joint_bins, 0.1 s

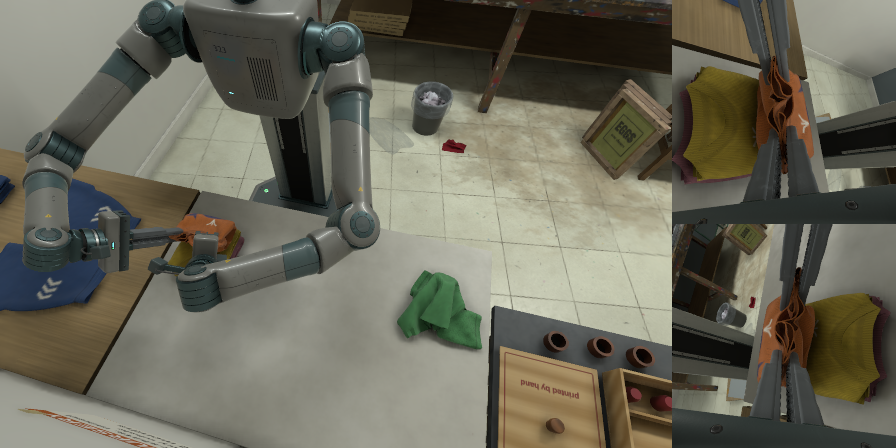R joints 67 29 -64 82 -60 102 -21, 532 -78 113, -62 47 -63, 71 0 -71, 7. L joints 65 20 -59 80 -66 102 -16, 528 6 106, -62 -46 -63, -71 0 70, 8. Torso joints 647. Base. Camera 851 440 875, -50 -15 -85, -26 97 -2

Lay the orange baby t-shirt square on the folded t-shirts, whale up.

128 125 127 119 128 131 124 9 131 127 123 121 131 127 123 8 128 128 128 128
